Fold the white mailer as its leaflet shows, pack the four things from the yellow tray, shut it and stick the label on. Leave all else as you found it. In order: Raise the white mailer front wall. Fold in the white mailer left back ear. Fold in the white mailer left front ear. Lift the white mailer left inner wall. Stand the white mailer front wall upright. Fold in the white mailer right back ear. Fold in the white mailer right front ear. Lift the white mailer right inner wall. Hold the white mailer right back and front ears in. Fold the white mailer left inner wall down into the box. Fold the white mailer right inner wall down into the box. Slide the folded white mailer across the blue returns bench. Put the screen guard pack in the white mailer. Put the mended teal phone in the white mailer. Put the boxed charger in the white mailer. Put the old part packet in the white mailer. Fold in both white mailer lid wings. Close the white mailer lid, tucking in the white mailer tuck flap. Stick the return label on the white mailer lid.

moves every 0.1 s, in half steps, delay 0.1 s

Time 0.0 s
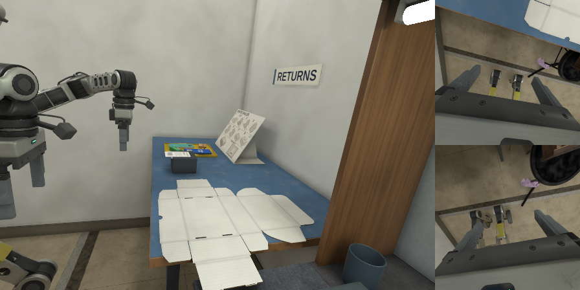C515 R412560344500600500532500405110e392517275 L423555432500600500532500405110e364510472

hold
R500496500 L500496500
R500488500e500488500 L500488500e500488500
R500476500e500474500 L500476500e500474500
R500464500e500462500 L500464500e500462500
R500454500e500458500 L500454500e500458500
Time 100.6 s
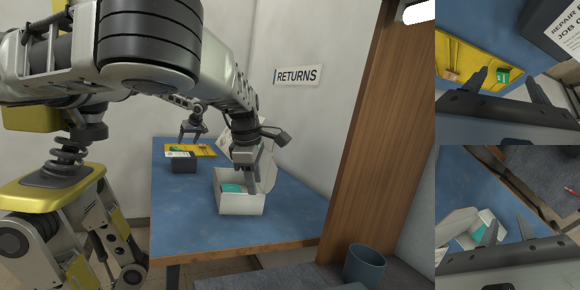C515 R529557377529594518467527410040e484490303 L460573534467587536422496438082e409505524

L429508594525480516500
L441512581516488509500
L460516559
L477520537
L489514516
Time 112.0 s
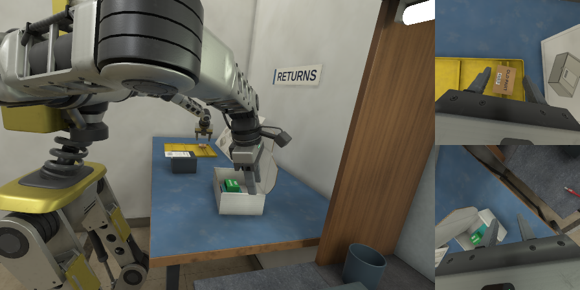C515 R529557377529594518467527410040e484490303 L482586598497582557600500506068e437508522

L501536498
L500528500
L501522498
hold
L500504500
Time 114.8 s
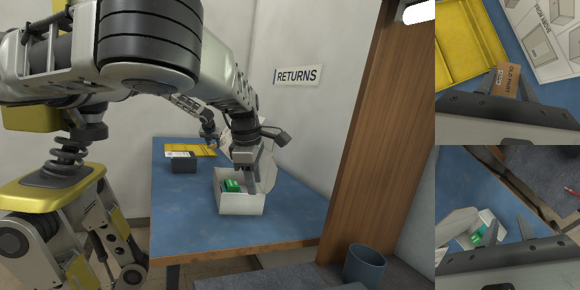C515 R529557377529594517467527410040e484489303 L503576535528580553591496458049e424503524

L529482379502540501500
Re499500502 L530484377502538501500e541492495
L530484377502538501500
L529484379502538501500
L526490376501538502500
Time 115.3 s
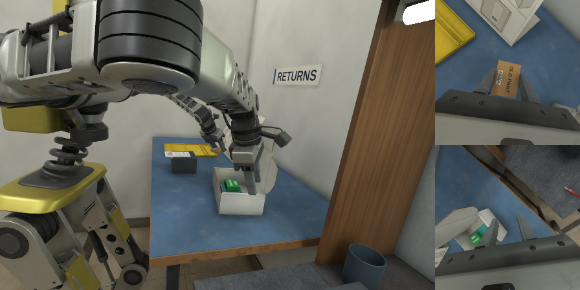C515 R529557377529594517467527410040e484489303 L510571502545579541570497429049e435502523

L526490376501540502500
L528492377501540502500e576488470
L526494376499538504500e582488462
L527496374499538504500e581488459
L526498376501538504500e582494449
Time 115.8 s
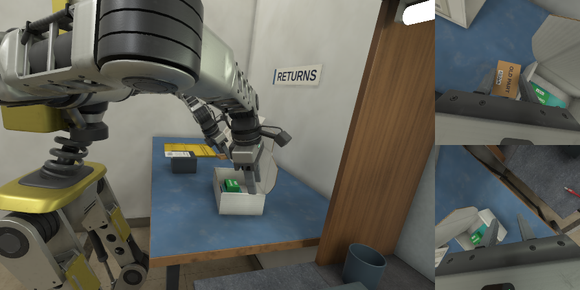C515 R529557377529594517467527409040e484489303 L517569469555580524541499409049e456499514

L526498376501538504500e580496442
L524502378499534504500e574498439
L524504384499526502500e573500430
L520508396499516502500e565508429
L518510411e556514431
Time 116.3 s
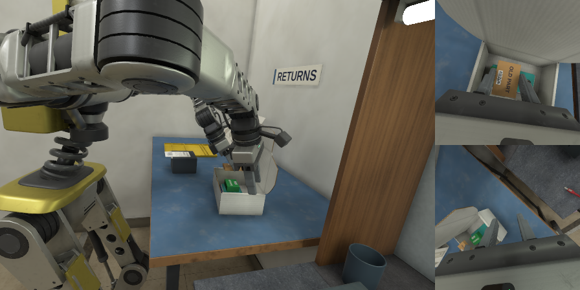C515 R529557377529594517467527409040e484489303 L523569437557582508513501401049e476499496

L513512435e542514444
L511510455e527508458
L505510476e513508479
L502502492e504502493
Le500498500
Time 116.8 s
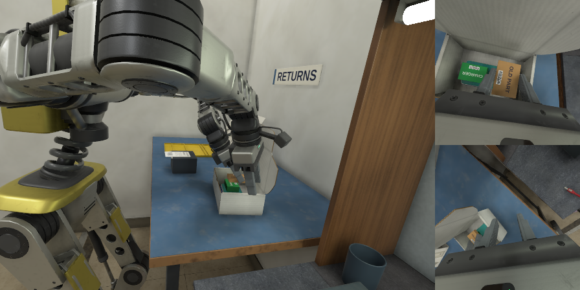C515 R529557377529594517467527409040e484489303 L526572424556582507512500401049e482502487

hold
L500502500
L500516500
L500532500
L500548500
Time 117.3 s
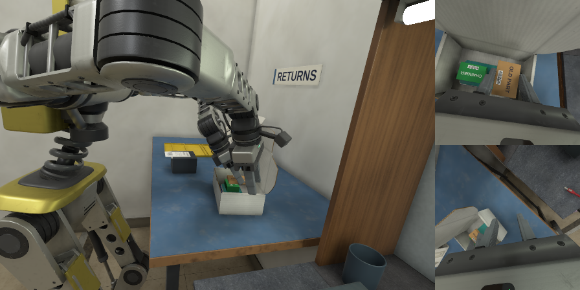C515 R529557377529594518467527410040e484489303 L526575424557582507512500401049e482503486

L500558500
L499560502e504530487
L499554502
L500538500
L498524499
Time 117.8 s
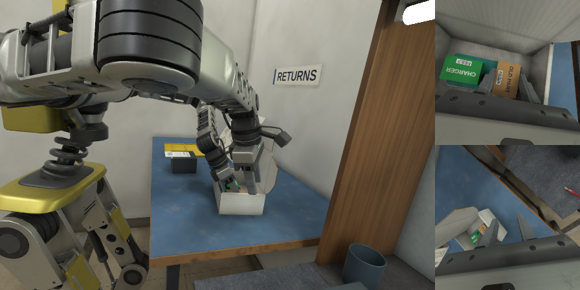C515 R529557377529594517467527410040e484489303 L526589424557582507512500401049e483511484

L500510500
hold
L500500500
hold
L500500500501500498510
L500500500500500500508
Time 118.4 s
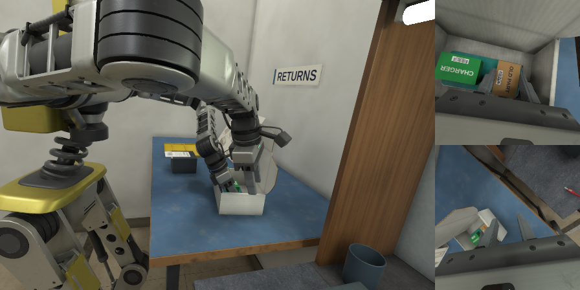C515 R529557377529594518467527410040e484489303 L526590424557582507512500401056e483512483

hold
hold
R502500501 L502496501
R512504503 L501484504
R525508507500506500500 L500468513502502501500
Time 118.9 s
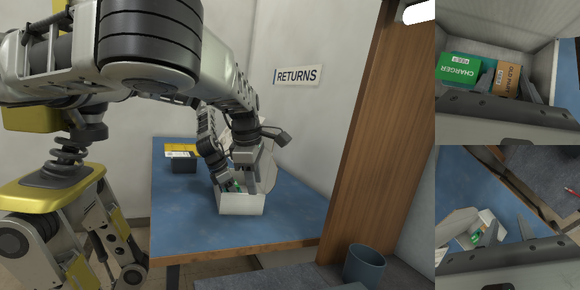C515 R530557377529594517467527410040e485490303 L526589424557582507512500401057e483512484

R543516511502528501500 L496450528505516510500
R557520513504552501500 L491436545511532520500e473426555
R559508518508566507500 L487424557512544529500
R556490521513570514500 L482416561511550533500
R543472525516568523500 L480410561505554531500
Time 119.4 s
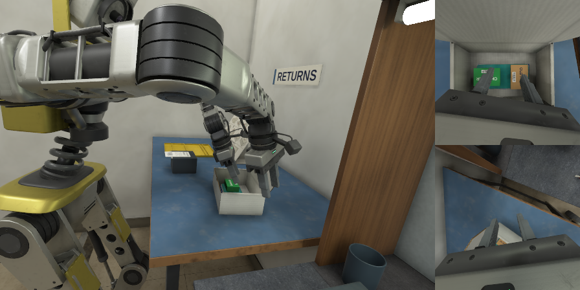C515 R544559381529595509429528435040e490492316 L524571436542591499481508402057e474494498

R527462529518564532500 L481408559498556527500
R514458531517558541500 L486410561491558522500
R506458535516552544500 L491412564487560517500
R503454545514540537500 L502418570481560507500
R503452553509528526500 L511426574477562500500
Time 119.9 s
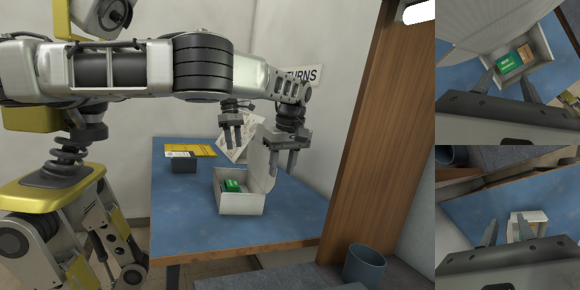C515 R548547391499599516401501484040e494493333 L521546455518594472430492429057e455489513

R500470548503514511500 L522442582473564492500
R500492535 L531462586473566486500
R501502517500500500500 L542486585473566479500e509516497
L548504579476562476500
L549522569483544480500
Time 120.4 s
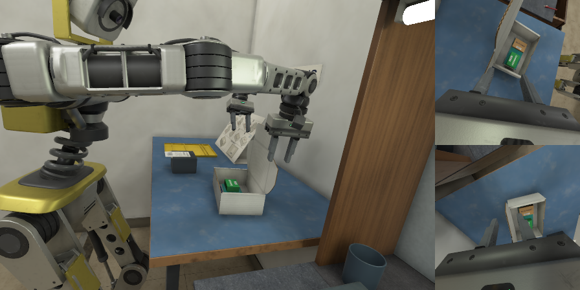C515 R548544398496598517401498488040e494492343 L530539475507583445403493477057e454494514

L544536555491526487500
L534540533496512493500
R500500500 L521534513
L512520503
hold
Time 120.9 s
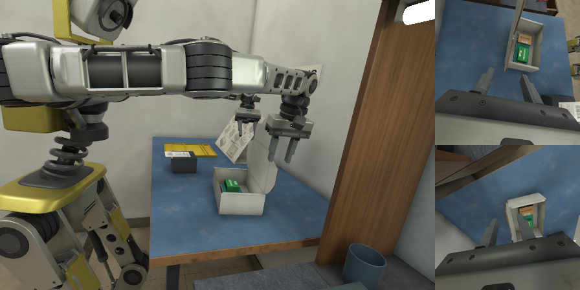C515 R548545398496598517401498488040e494492343 L538547483505579439401498489057e463499509

hold
hold
R502514501500500500496 L503512490501498502479
R503530503499500502500 L504524478
R503546505 L505536470
R500550508 L503542470
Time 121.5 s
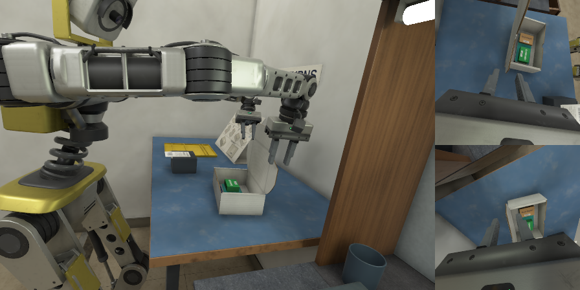C515 R548549398495598517401497488036e494495344 L538551480505580440401497488036e464500508

R498548508 L502540471
R498540508 L503532476
R499524504 L502518486
hold
hold
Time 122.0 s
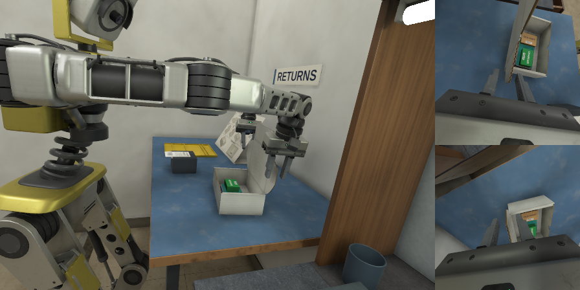C515 R548558400495598517401497488036e494500345 L539559474505580440401497488036e465503507

hold
R500500500502500501464 L500500500500500500464
hold
R500500500
hold
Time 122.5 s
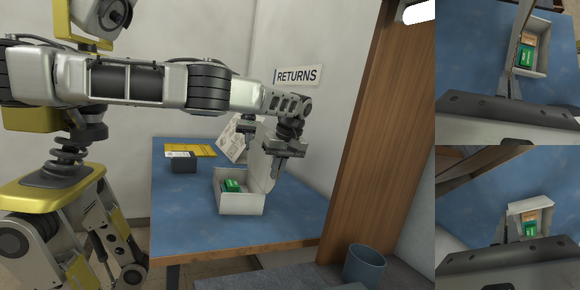C515 R548558400495598517401497488002e494500345 L539559474505580440401497488002e465503507

hold
hold
R494498500498516499500 L494500498500484500500e478488518
R485498502498536499500 L487500494500464500500
R479498502498550499500 L479498492502450501500
R476498503498558499500 L478500489502442501500
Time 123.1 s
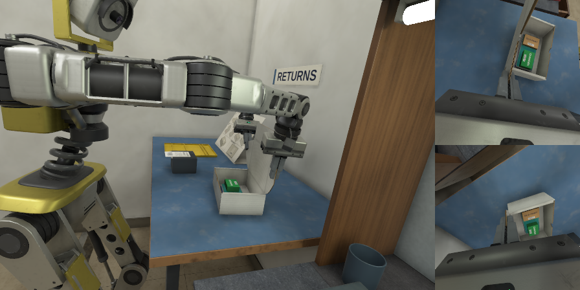C515 R546558400498598517400497505002e495498340 L537559474515580442404497471002e456501514

R475498507498562501500 L477500487502440501500
R476498512498562501500 L477500485502440501500
R478498512498562499500e499472498 L480500482502440501500
R478500512498560499500 L481502480502442501500
R479500515499558498500 L482502478501444498500
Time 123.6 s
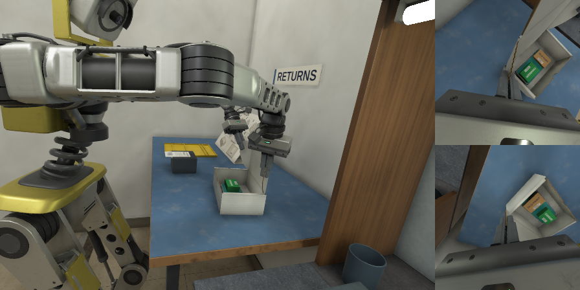C515 R539558402509599514421498562002e494492336 L531558470546581463439499421002e442498520

R480502517500554494500 L483504478499446496500
R480502517502554492500 L484506477500448494500e501516502
R480504519503556490500 L485508475498446491500
R479506521505558489500 L486510475498444487500
R481506522506558485500 L487512473496442484500
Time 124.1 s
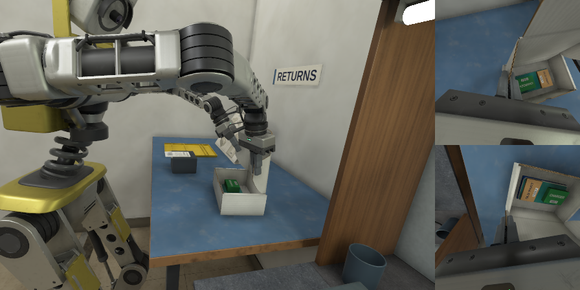C515 R534559406521597509457501590002e493487339 L527559465563577489480502402002e443501520

R482510520508552481500 L486514477497450480500
R480514513509538478500 L485518481497464476500
R479518506509522471500 L483522489499478468500
R479520502506510466500 L481526494502490465500
R480524498504504464500 L480528498504498464500
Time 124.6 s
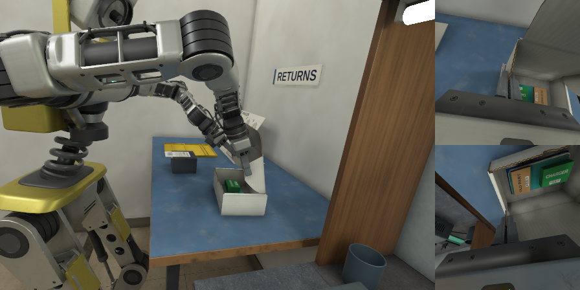C515 R529563410545589505491499600002e492483343 L523562460580559512515499401002e450510516

R480526498503502461500 L482532499504500464500
R484528497504500464500 L484532499504498464500e510540488
R488526499504500466500 L487530500506498466500e513540485
R492518500503500476500 L492524500505500476500
R496508501 L496514501501500490500
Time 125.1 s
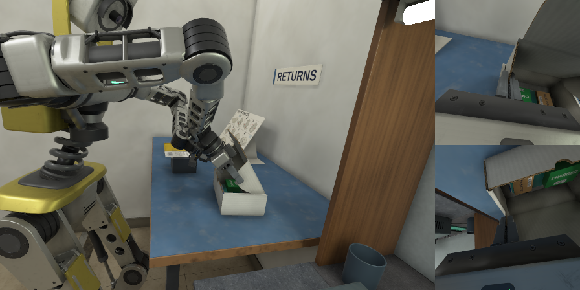C515 R524569409572569508491498600002e493487349 L519569459595528513515498401002e451520513

hold
R499500502
R499500502500500500500
hold
hold
R498498499499498502540
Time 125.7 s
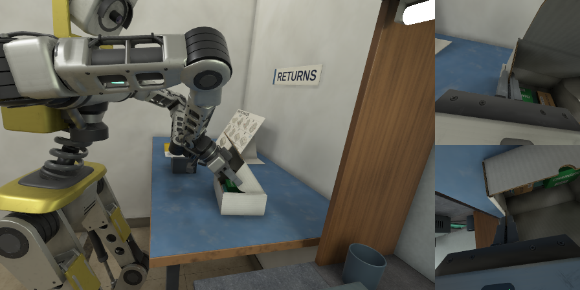C515 R524570409574567508491497600002e493488350 L518569459596525513515498401002e451521513

R492492498499498504540
R478474496496496513540
R462458493493494525525e490448476
R450440494488488534500e482428470
R443428496479476536500e477426466
